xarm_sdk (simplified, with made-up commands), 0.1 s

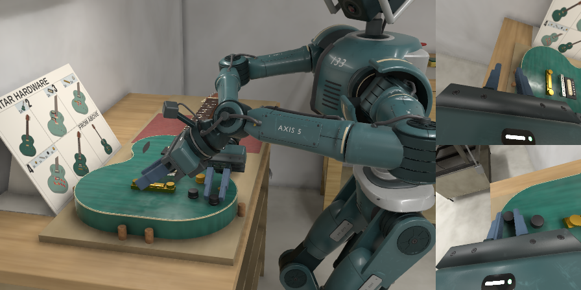R 413 249 92, 16 81 -56, 98 -20 0, 23. L 541 377 198, 79 -12 -61, -15 -99 0, 31. Base. Camera 410 1197 616, 0 -92 -39, -100 0 1
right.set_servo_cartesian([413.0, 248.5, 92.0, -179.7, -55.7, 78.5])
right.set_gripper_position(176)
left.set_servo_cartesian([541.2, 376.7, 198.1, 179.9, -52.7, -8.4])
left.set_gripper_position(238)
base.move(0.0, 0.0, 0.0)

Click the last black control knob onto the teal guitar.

right.set_servo_cartesian([413.0, 248.7, 82.1, -180.0, -54.6, 78.7])
right.set_gripper_position(0)
left.set_servo_cartesian([541.4, 376.9, 197.8, 179.8, -52.7, -8.4])
base.move(0.0, 0.1, 0.0)
